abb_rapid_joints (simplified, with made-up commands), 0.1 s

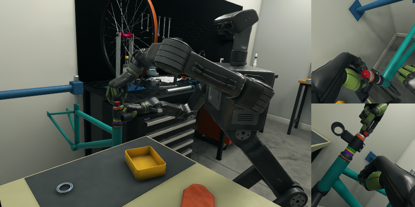R joints 13 31 -28 117 -164 29 -160, 525 -93 18, 63 36 -69, 61 33 72, 0, tips 15 42 124, 22 51 126, 4 50 125, -12 51 122, -28 53 109. L joints 113 12 -102 92 74 -84 96, 524 -3 147, 1 -1 -100, -97 -26 -1, 18, tips 14 -30 124, 24 -64 125, 6 -62 124, -10 -42 56, -22 -42 51. Torso joints 350. Base. Camera 414 896 414, -6 -96 -28, -100 5 6
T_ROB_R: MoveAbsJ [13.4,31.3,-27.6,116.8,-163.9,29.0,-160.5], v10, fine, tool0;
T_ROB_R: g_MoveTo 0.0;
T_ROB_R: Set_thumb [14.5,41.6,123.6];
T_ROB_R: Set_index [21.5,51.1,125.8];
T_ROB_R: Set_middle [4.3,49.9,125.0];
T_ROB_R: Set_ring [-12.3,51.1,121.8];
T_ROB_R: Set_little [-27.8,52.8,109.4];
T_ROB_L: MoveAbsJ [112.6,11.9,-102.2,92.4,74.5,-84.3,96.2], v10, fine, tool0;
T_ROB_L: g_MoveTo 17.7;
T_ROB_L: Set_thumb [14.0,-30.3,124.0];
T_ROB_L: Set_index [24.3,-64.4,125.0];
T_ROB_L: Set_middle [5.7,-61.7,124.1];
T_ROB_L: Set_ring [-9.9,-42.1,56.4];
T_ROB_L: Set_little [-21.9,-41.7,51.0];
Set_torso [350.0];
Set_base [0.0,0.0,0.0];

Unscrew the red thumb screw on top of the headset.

T_ROB_R: MoveAbsJ [13.5,31.3,-27.6,116.7,-163.7,29.0,-160.5], v10, fine, tool0;
T_ROB_R: Set_thumb [15.3,43.7,122.6];
T_ROB_R: Set_index [21.1,48.4,125.0];
T_ROB_R: Set_middle [4.4,49.4,124.7];
T_ROB_R: Set_ring [-12.3,51.2,121.8];
T_ROB_R: Set_little [-27.6,53.5,109.4];
T_ROB_L: MoveAbsJ [112.2,1.7,-103.7,79.3,80.9,-98.9,116.4], v600, fine, tool0;
T_ROB_L: g_MoveTo 2.6;
T_ROB_L: Set_thumb [19.6,-51.2,116.8];
T_ROB_L: Set_index [22.2,-52.6,121.2];
T_ROB_L: Set_middle [5.6,-54.7,121.2];
T_ROB_L: Set_ring [-10.0,-42.3,56.2];
T_ROB_L: Set_little [-21.5,-41.7,50.8];
Set_base [-0.1,-0.1,0.0];
